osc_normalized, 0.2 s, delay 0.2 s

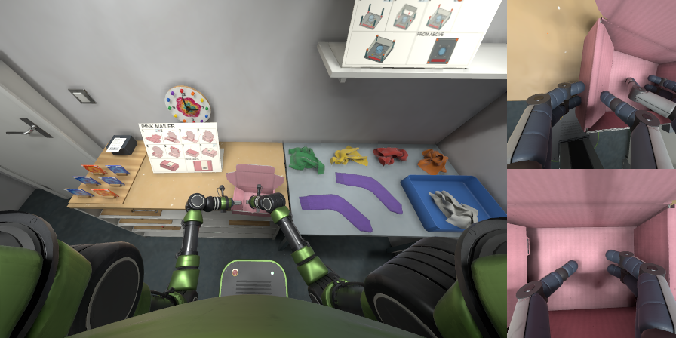R 460 -23 821, 39 -7 -92, -1 -100 7, 41, tips 0 -29 144, 12 29 147, -12 30 145. L 437 107 848, 34 -32 -88, -2 -94 33, 23, tips 0 21 144, 12 -18 146, -12 -21 146. Base. Camera 99 2 1687, 55 1 -83, 1 -100 0

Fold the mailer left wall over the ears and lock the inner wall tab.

[0.000, 0.000, 0.000, 0.000, 0.000, 0.000, 0.33, 0.000, 0.000, 0.000, 0.000, 0.000, 0.000, 0.000, 0.000, 0.000, 0.002, -0.005, -0.063, 0.207, -0.007, -0.004, 0.86, 0.000, 0.000, 0.000, 0.000, 0.000, 0.000, 0.000, 0.000, 0.000, 0.000, 0.000, 0.000]
